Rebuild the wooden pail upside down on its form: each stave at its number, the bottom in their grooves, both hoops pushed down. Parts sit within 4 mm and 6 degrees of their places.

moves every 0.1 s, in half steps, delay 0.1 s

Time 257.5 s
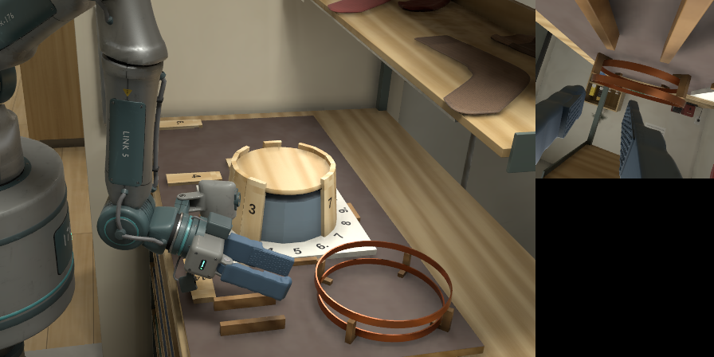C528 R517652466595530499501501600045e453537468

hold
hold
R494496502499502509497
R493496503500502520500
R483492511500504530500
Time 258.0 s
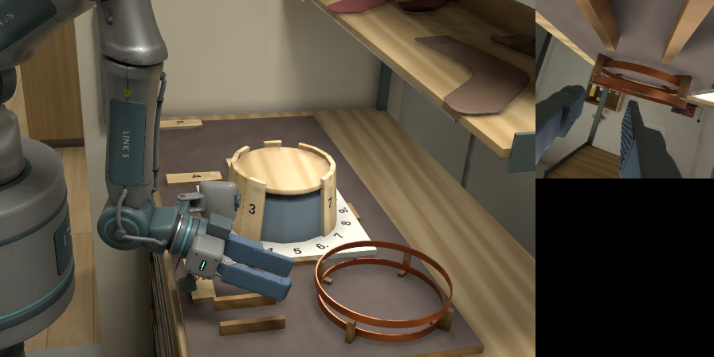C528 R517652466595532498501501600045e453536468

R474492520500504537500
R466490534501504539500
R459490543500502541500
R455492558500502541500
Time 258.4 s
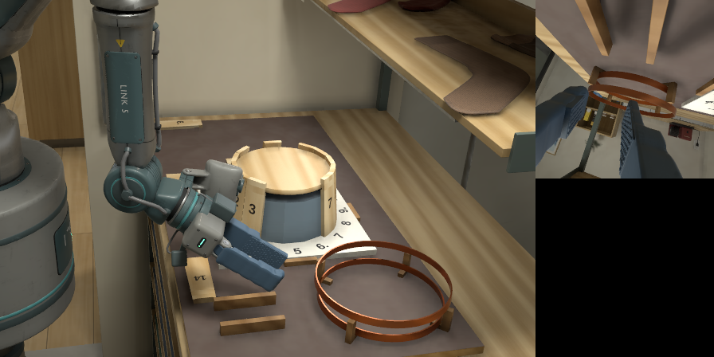C528 R513651470585553496503501600042e445523478

R451490568500500541500
R447494581500498541500
R444494589500494541500
R443498598500492541500
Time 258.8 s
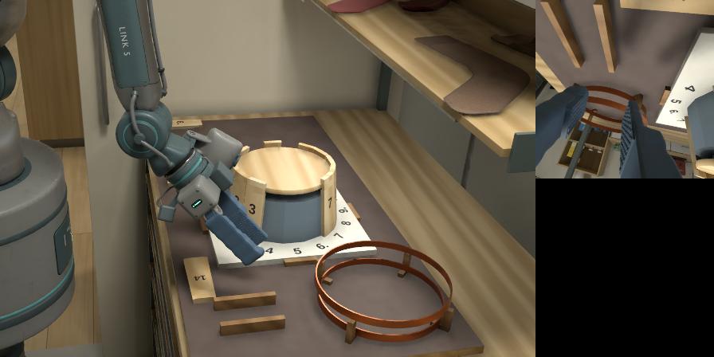C528 R504649483567574496504502600042e435510494

R446500603499490539500
R450504608499488539500
R451506610499488539500
R453508611501486539500
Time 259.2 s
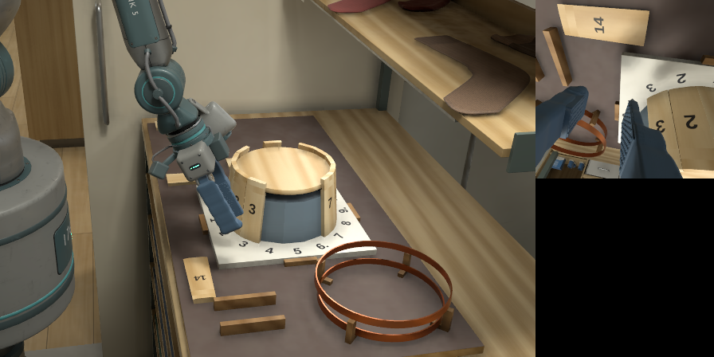C528 R493650503544590499497503600042e427504507

R454510613498486538500
R455514616498486538500
R457514615498486538500
R458516613501486539500
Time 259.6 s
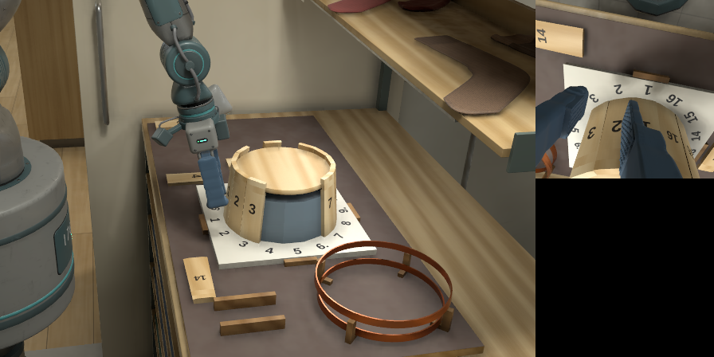C528 R485651525520598500488502599042e427504518

R462514611501488539500
R465516612501490539500
R468518611501490539500
R471522612501492539500
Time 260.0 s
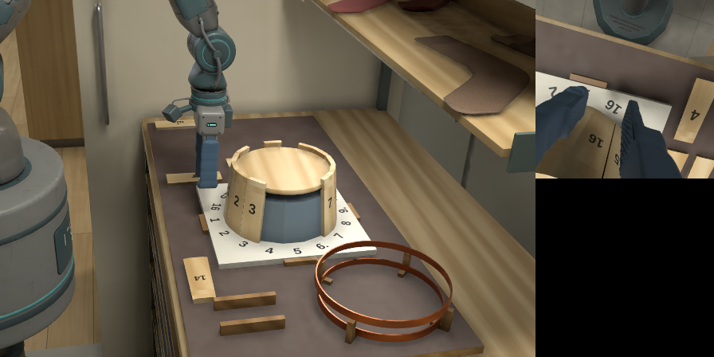C528 R477655548493600499480499598042e434509530

R475522610502494540500
R480526608502496540500
R486528601504498540500
R491528577504500531500
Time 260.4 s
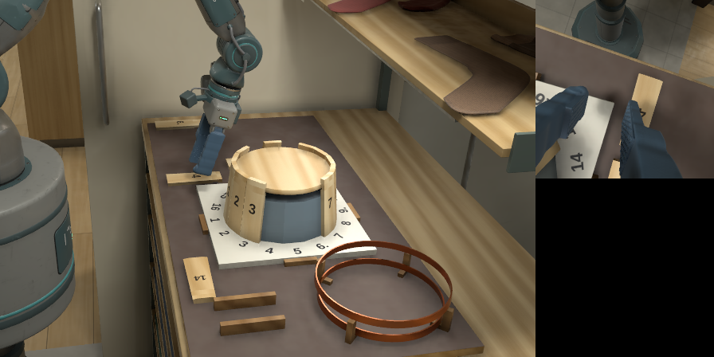C528 R472659570466594498476494597042e444521544

R497522549505502522500
R500512520505502511500
hold
R499500498
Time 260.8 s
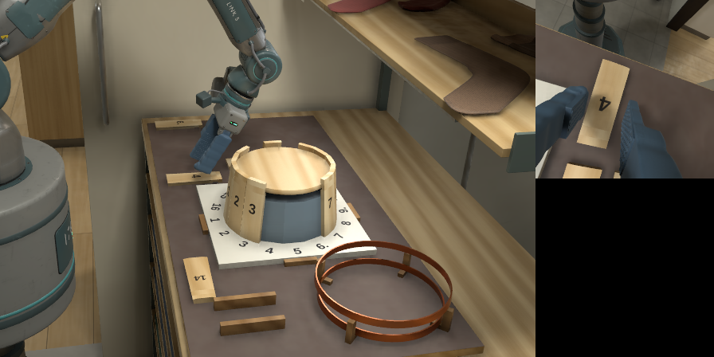C528 R470663582451587500478488597042e451532552

R499500498500500500500
hold
hold
R498512496504500498500
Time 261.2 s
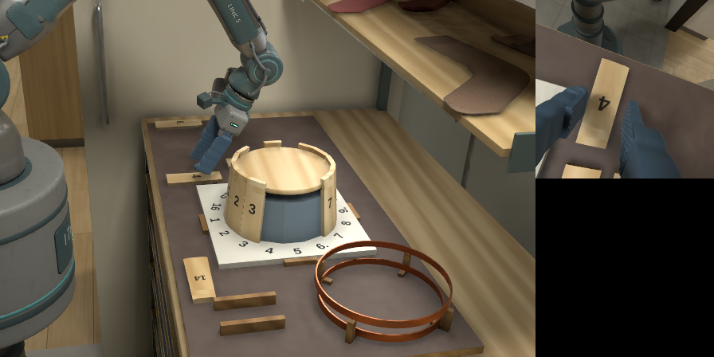C528 R470664582451587500478488597042e451533552

R498528496506500500500
R500532494
R500526496
R500516496
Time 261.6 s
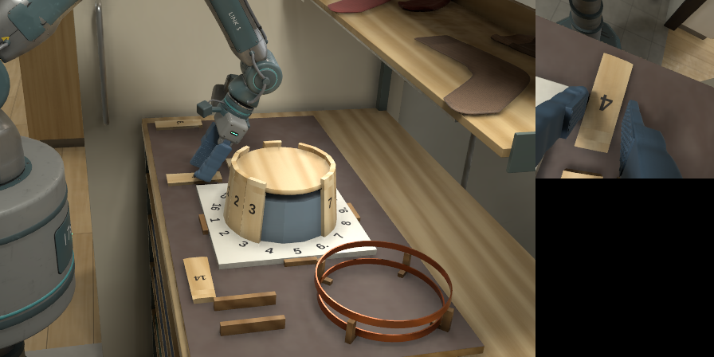C528 R471668582451587502478485596042e454535552

R498510496
hold
R498506496502500499485
hold
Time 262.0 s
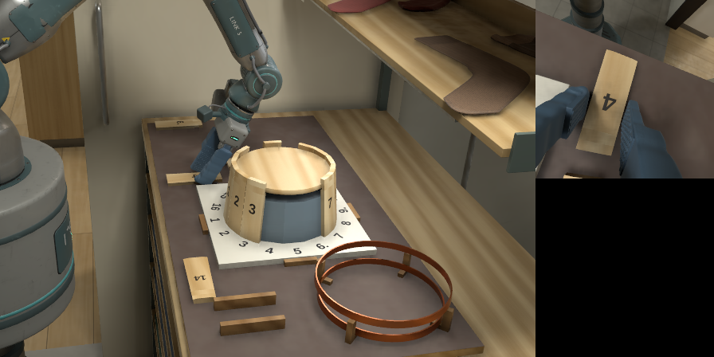C528 R471670581451587501478486596041e454536553

hold
hold
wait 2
R498496501
R497484497504498498500
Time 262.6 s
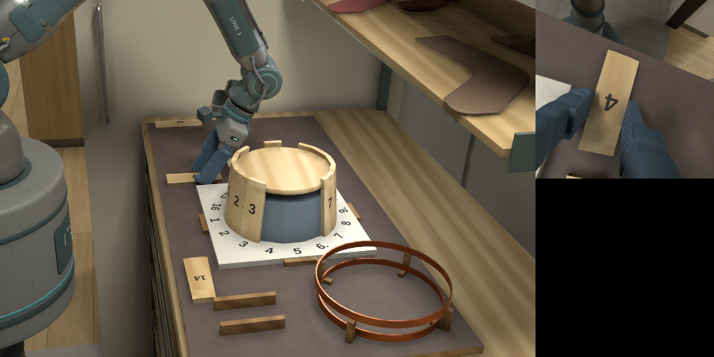C528 R471670581451587501478486597037e454536552

R490468472510494494500
R487458443518490486500
R482456416524486479500
R484460409527482476500
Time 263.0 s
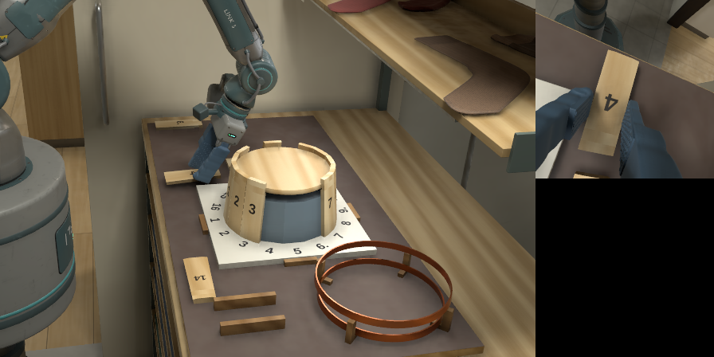C528 R470666576455589506473480594037e451529547

R486464410527482476500
R490468415525482477500
R495472420525482477500
R497474425524480475500
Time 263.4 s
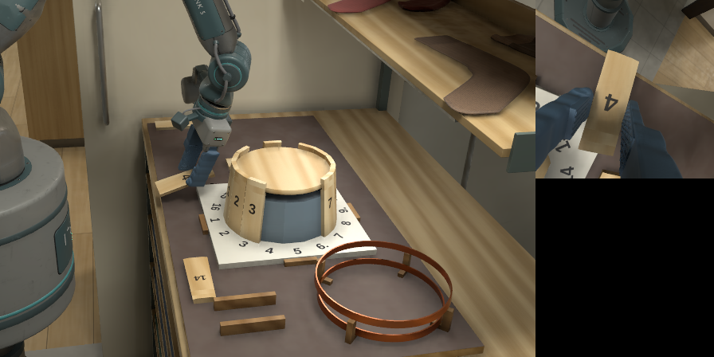C528 R467659558469593519458469585037e442515531

R501478430524480475500
R504480433524480475500
R509482438527482476500
R512482441526482474500
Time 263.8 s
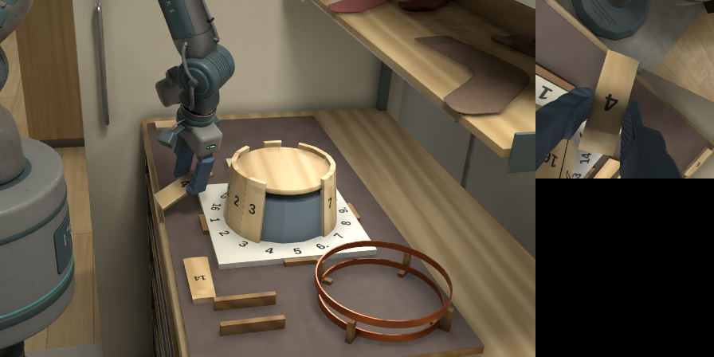C528 R467654544483593532442464573037e436509518

R514484444526480474500
R517484447524480475500
R521486452524480475500
R524488453524482475500
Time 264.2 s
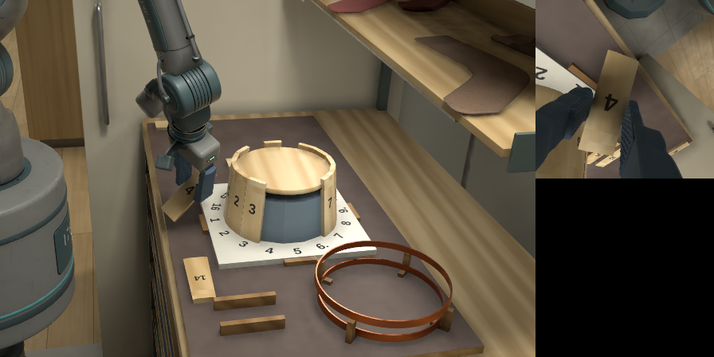C528 R470651532493588547427464557037e434508505

R526490454526482474500
R531490455526482474500
R536490457525480472500
R539492460523480473500
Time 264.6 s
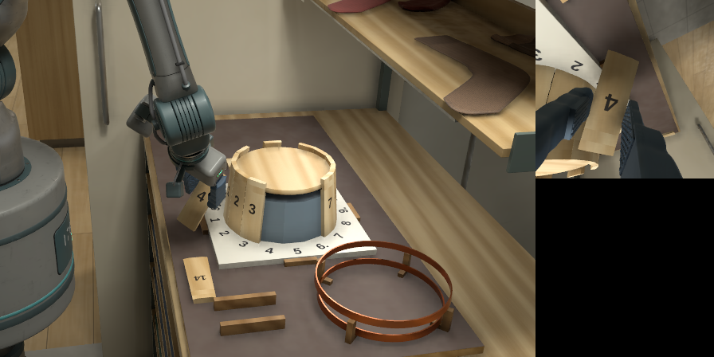C528 R476649522501579562414469541037e437512494

R542494461524482475500
R547496463524482475500
R554496462524482475500
R561498464523480473500
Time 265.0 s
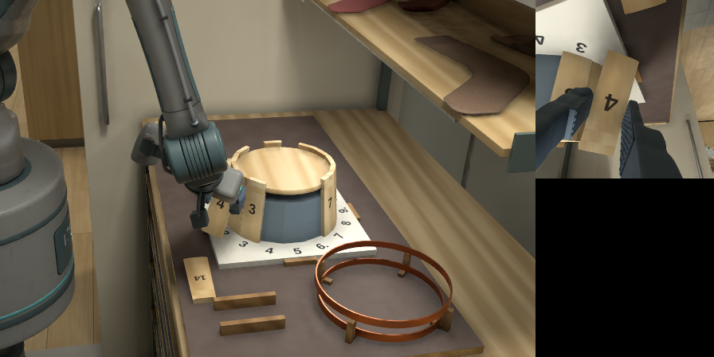C528 R485648513505566575405480524037e444520482

R570502466525482472500
R576506470524482475500
R568508480520486481500
R550508490514490486500
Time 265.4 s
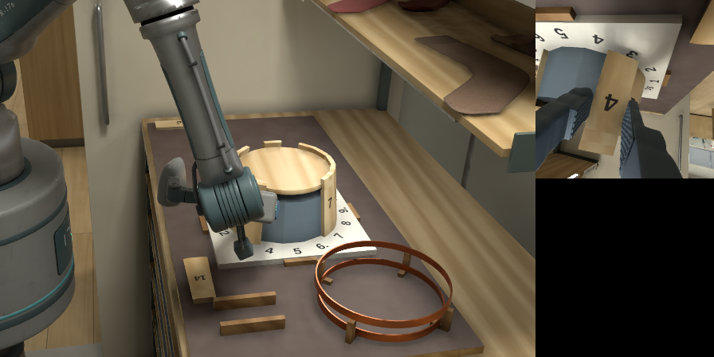C528 R499649506504552585400495508037e453533473

R525504498507496491500
R507500501
hold
hold
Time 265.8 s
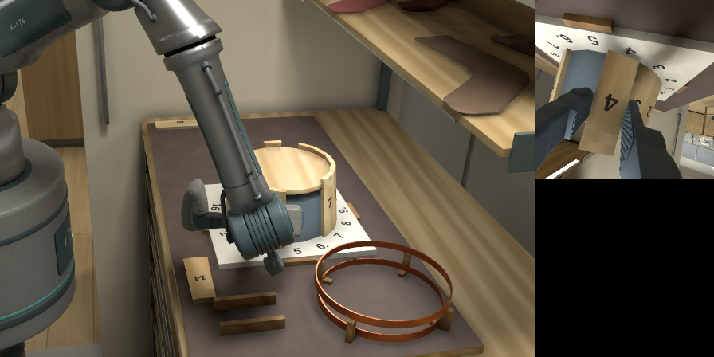C528 R506650504503546589400502502037e458541471

hold
R497504519
R496510536
R497510538
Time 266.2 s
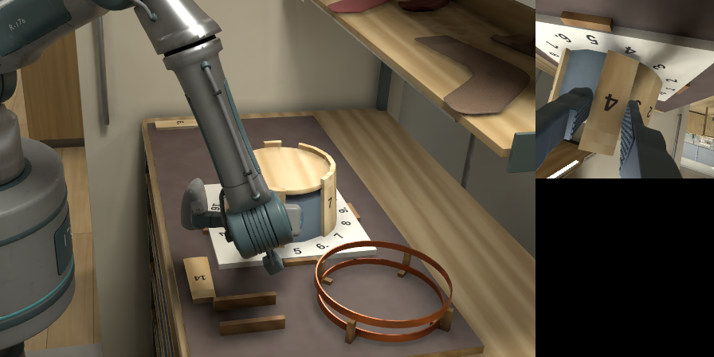C528 R506651506503546589400502503037e458541471

R495506524
R493502509
R493502505500502500510
R494500502498502501508
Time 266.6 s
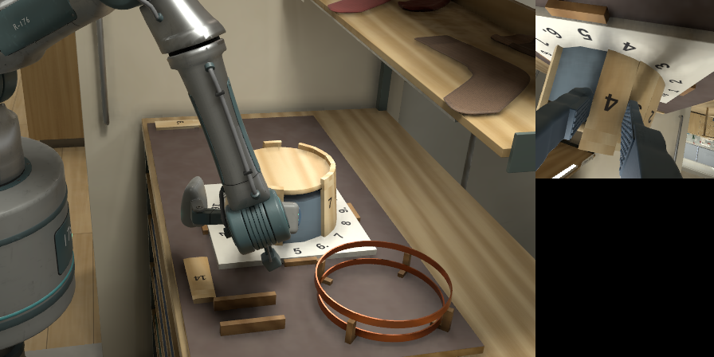C528 R505653511503546589400502503037e459541474

R496500502
hold
hold
R496496500
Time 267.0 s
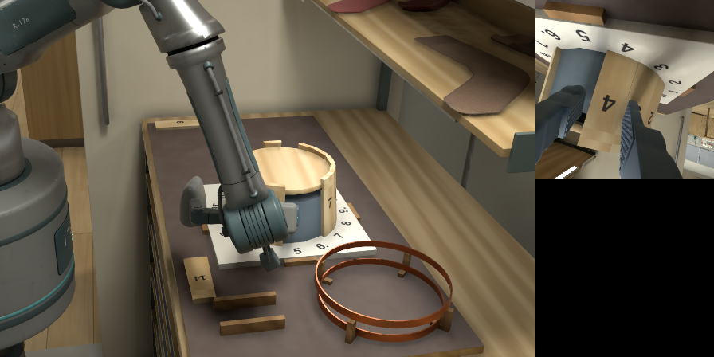C528 R505653511504547588400501504045e459540474

R494496500
R494498500
hold
hold
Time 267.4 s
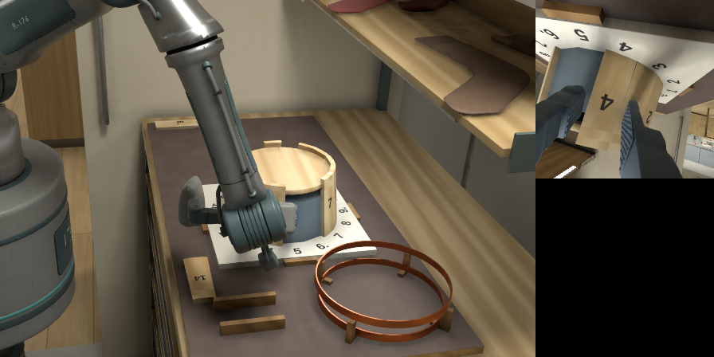C528 R504653510504547588400501504045e459540474

hold
R495492489
R490486476499498498503
R468468470495490498500
R441452479490482496500
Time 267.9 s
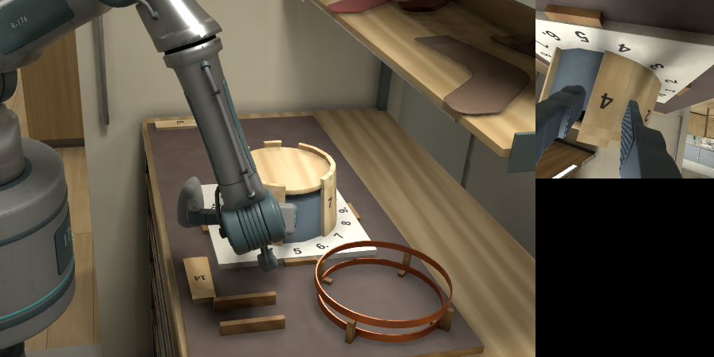C528 R504652508504547588400502503046e458540472

R423444491483474496500
R413446500481468495500
R417454509479466496500
R421460514479464496500
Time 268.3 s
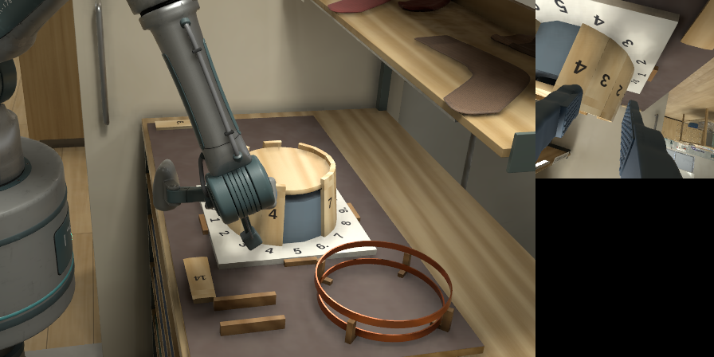C528 R490643505492555583401504487048e449527476

R430468519478464499500
R436474523478464499500
R444480528480464498500
R448484531480464498500
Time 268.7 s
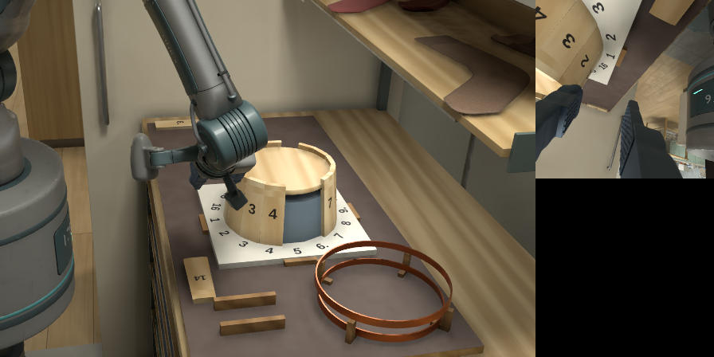C528 R476636508475567570407502464048e441516486

R455490532480464500500
R457492533478464500500
R465496536478464500500
R469498541480466500500
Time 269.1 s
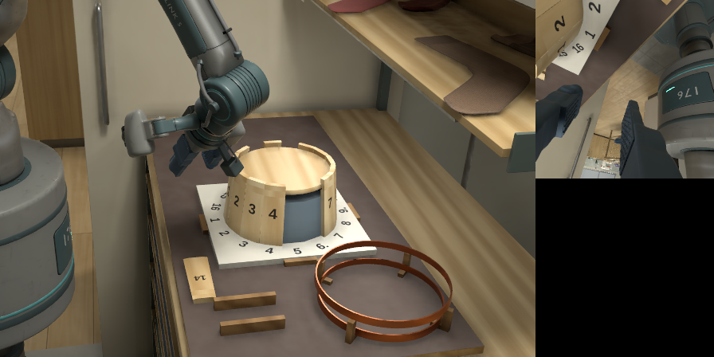C528 R467634514460576551419496442048e436510497

R475502543481466501500
R478504546481464501500
R486508549482464503500
R490510554482464503500
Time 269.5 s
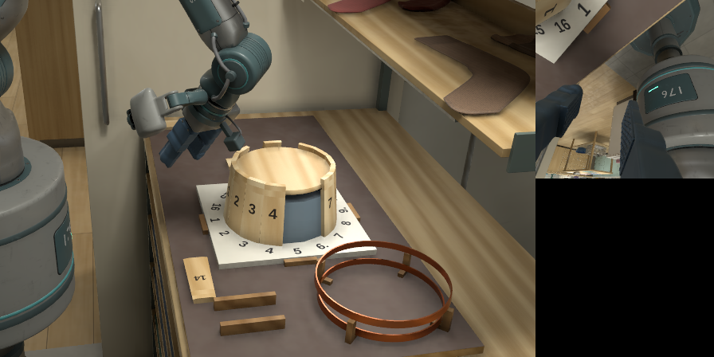C528 R463635523450582529435486425048e435508508

R495514556482466503500
R501516560482466503500
R510522565484466504500
R519526572485464506500
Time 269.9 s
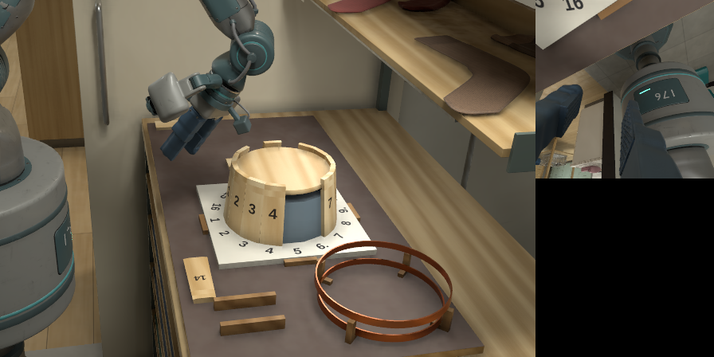C528 R462638534444582504456474414048e439511521

R528528577486464508500
R535532583489464509500
R543534586491466510500
R549536586495470509500
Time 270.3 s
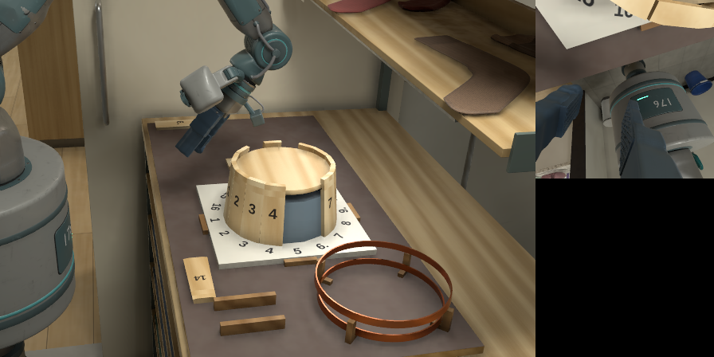C528 R468644550441578481481463409048e447522538

R555536585499472507500
R561538583501474508500
R564536581505478511500
R570536579509482511500
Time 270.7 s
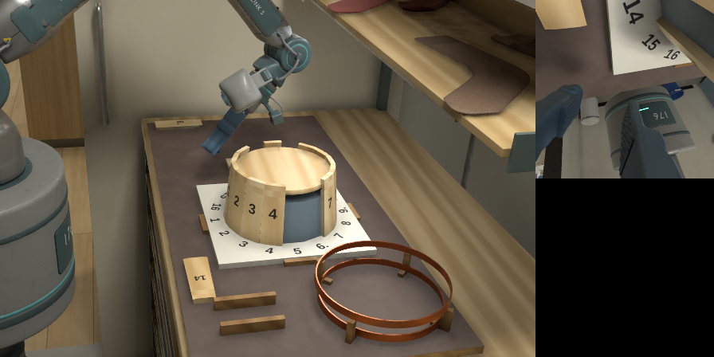C528 R479651568442574466503459409048e456540554

R574534578515484509500
R575534575521484509500
R572532569527488508500
R565528557534492508500
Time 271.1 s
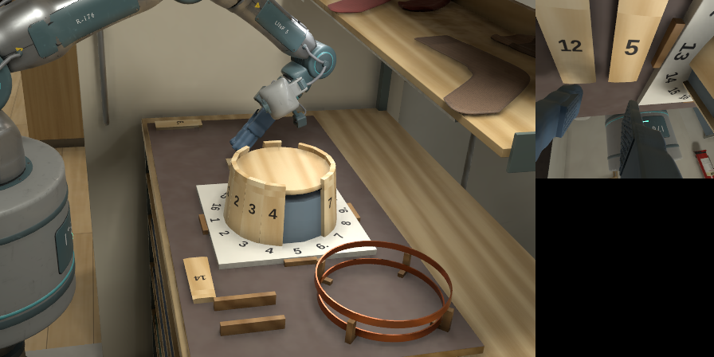C528 R494659585441572464517467407048e463563564

R545518535530496505500
R524508516524500501500
R508500503515502500500
hold
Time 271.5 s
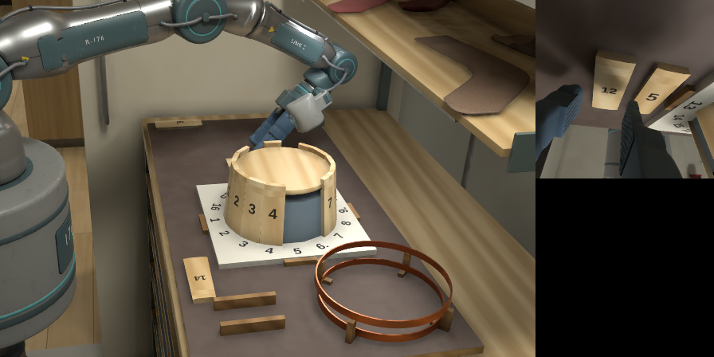C528 R503664594439575475523486404048e468578564

R499498498502500499500
hold
hold
hold
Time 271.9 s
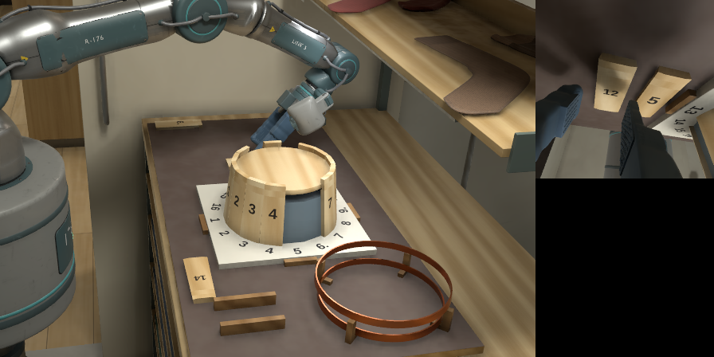C528 R504664594439576477523489403048e468577563

R498496494
R497496493
R496496491
R497498493
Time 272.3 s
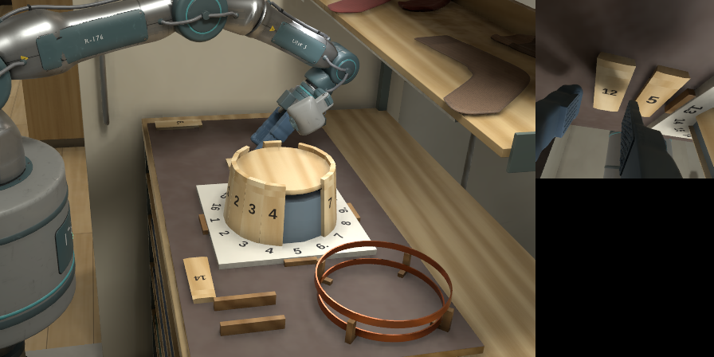C528 R504664593439576477522489403048e468577563

hold
hold
hold
R497508499497500499500
R497520499
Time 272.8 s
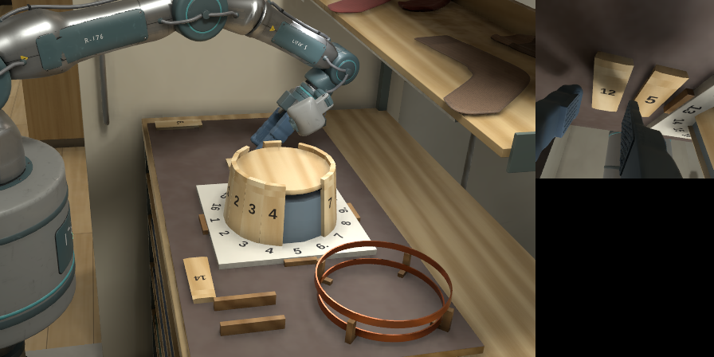C528 R504664593439576477522489403048e468576563

R496528500497500499500
R497524499
R497516499
R498508501
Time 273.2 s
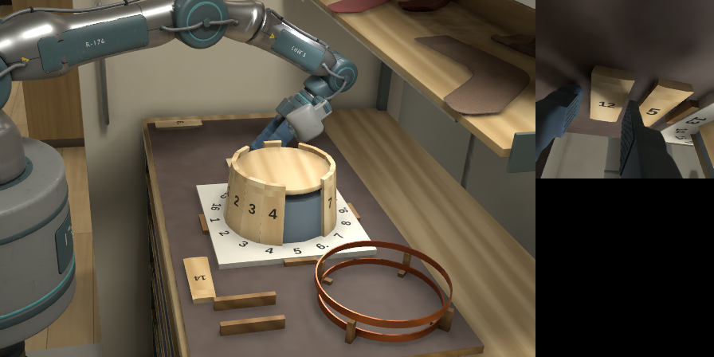C528 R504669593440576476522487403048e468580564

hold
R497504499
R497504497498500501480
hold
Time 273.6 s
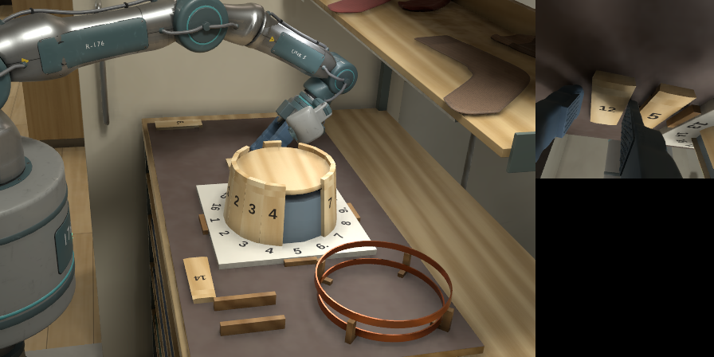C528 R504669594440576476523488403047e468582564

hold
hold
hold
hold
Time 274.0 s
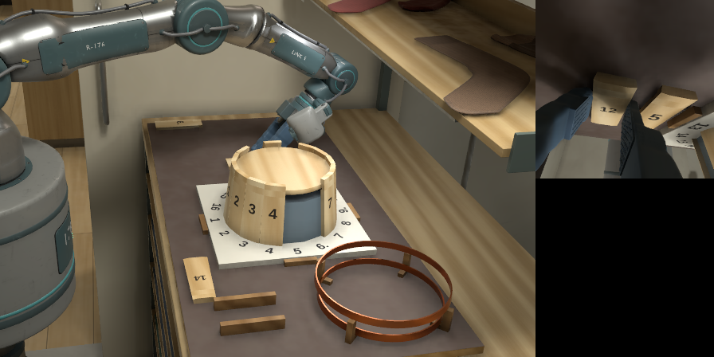C528 R504670594439576476523488403037e468583564

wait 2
R496492495
R495482493497500497500
R492474492490500491500
R489470489480498484500
R482470488474498479500
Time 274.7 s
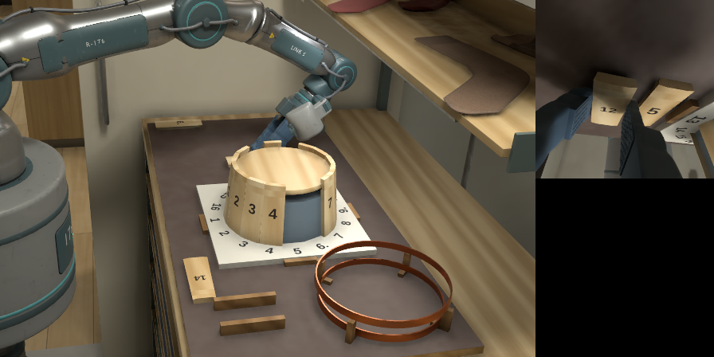C528 R504667593441576474522484404037e468579564

R477470486468498476500
R471470482468500476500
R470470480468500476500
R469472478469500474500
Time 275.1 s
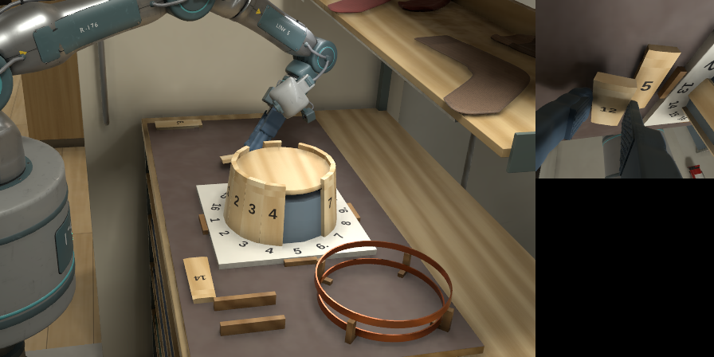C528 R499662591453577458518462409037e461567569

R471472477469502474500
R471474477471504473500
R475474478473506472500
R475476478475508471500
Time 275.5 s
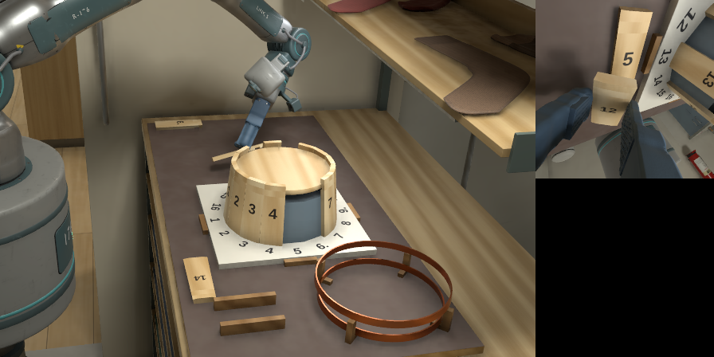C528 R494657587466574442508441420037e454557572

R477476477476508469500
R480478478478510468500
R484480478479512470500
R487482479481514469500
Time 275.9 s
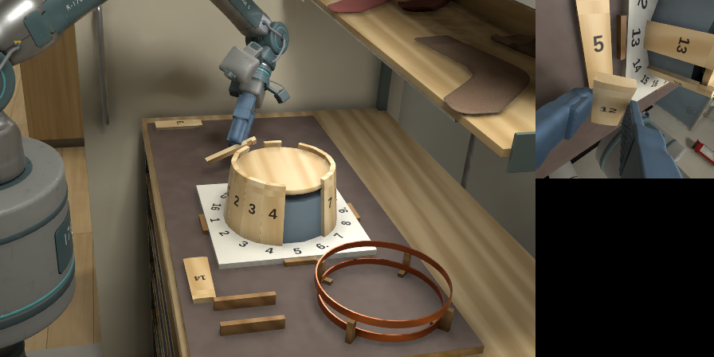C528 R490653583478570432489429431037e448551574

R490482480481516469500
R492482482482516468500
R494486481485518469500
R497488482487518469500
